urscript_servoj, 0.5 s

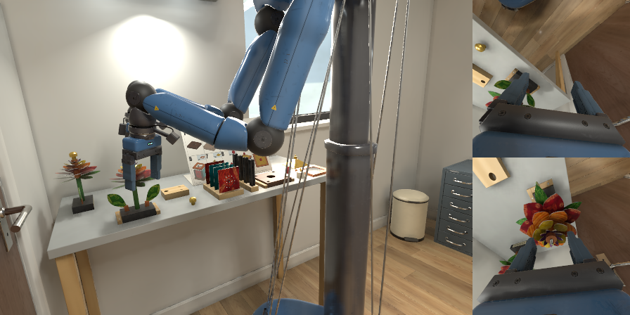R joints -14 23 93 0 -100 0, 599 -81 203, 25 7 -96, -25 97 0, 62. L joints -14 13 103 3 -108 -15, 518 92 180, 14 -9 -99, 50 86 0, 85. Torso joints 832. Base. Camera 317 809 393, -8 -97 -23, -99 10 -6
servoj([-0.2509, 0.3978, 1.6165, 0.0045, -1.7481, 0.0033]) # right
rq_move(86) # right
servoj([-0.2526, 0.2311, 1.8039, 0.0503, -1.8771, -0.2571]) # left
rq_move(25) # left
set_torso([0.832])
set_base([0.000, 0.000, 0.0000])

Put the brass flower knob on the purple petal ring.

servoj([-0.1417, 0.3095, 1.8473, 0.0384, -1.8318, -0.0927]) # right
servoj([-0.5236, 0.2266, 1.6864, 0.0035, -1.8232, -0.0467]) # left
rq_move(133) # left
set_base([0.000, 0.000, -0.0001])
